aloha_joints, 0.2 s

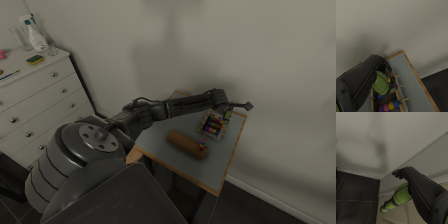R joints 92 60 -58 114 -105 97 -131, 466 -267 394, 0 0 -100, 100 0 0, 96, tips 15 -12 123, 21 106 124, 4 106 125, -13 107 122, -28 104 102. L joints 42 40 -45 81 31 -60 60, 614 283 57, 10 -21 -97, -92 -40 -1, 7, tips 18 -31 106, 18 -63 108, 6 -43 74, -10 -41 65, -21 -39 59. Torso joints 445. Base. Head 51 46. Camera 75 62 635, 43 55 -72, 78 -62 0
[0.732, 0.690, -0.788, 1.411, 0.535, -1.043, 1.041, 0.07, 0.018, -0.031, 0.106, 0.018, -0.063, 0.108, 0.006, -0.043, 0.074, -0.010, -0.041, 0.065, -0.021, -0.039, 0.059, 1.605, 1.052, -1.012, 1.998, -1.829, 1.699, -2.295, 1.00, 0.015, -0.012, 0.123, 0.021, 0.106, 0.124, 0.004, 0.106, 0.125, -0.013, 0.107, 0.122, -0.028, 0.104, 0.102, 0.445, 0.000, 0.000, 0.000, 0.897, 0.797]

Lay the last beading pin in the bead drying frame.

[0.601, 0.809, -0.696, 1.589, 0.582, -0.961, 1.136, 0.07, 0.018, -0.031, 0.106, 0.018, -0.063, 0.108, 0.006, -0.043, 0.074, -0.010, -0.041, 0.065, -0.021, -0.039, 0.059, 1.606, 1.052, -1.011, 1.998, -1.829, 1.700, -2.295, 1.00, 0.015, -0.012, 0.123, 0.021, 0.106, 0.124, 0.004, 0.106, 0.125, -0.013, 0.107, 0.122, -0.028, 0.104, 0.102, 0.445, 0.000, 0.000, 0.000, 0.896, 0.797]
